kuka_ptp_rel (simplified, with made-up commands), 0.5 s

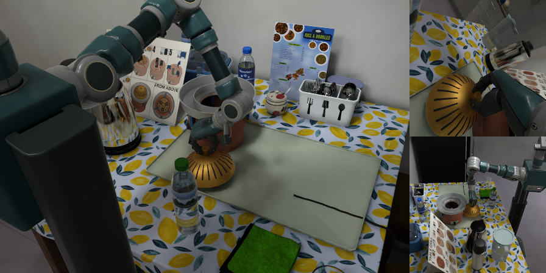R joints -31 109 -93 110 82 73 -30, 32 -493 110, 11 -21 -97, 88 48 0, 17, tips 16 30 123, 24 60 125, 6 65 125, -10 40 63, -21 39 57. Torso joints 808. Base. Camera -560 183 845, 53 -60 -60, -77 -63 -4

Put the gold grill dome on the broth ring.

PTP_REL {A1 -1.76, A2 7.59, A3 -6.74, A4 10.72, A5 -2.79, A6 6.85, A7 -4.34}
GRIP(1.1)
SET_thumb({thumb_x 1.1, thumb_y 5.7, thumb_z -3.4})
SET_index({index_x -0.4, index_y -3.7, index_z -2.1})
SET_middle({middle_x -0.8, middle_y -3.7, middle_z -2.5})
SET_ring({ring_x 0.2, ring_y 0.8, ring_z -4.0})
SET_little({little_x -0.6, little_y 1.1, little_z -3.5})
